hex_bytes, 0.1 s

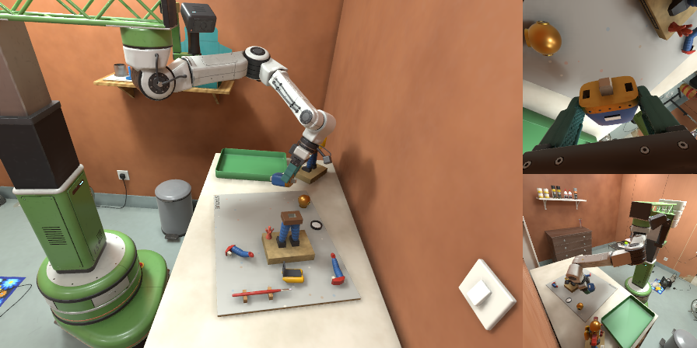R 134 539 852, -41 90 -14, -38 -31 -87, 73. Base. Camera 699, 3 53 85, 100 -6 0

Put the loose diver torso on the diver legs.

8218777DA7BC85C8D4539800800800
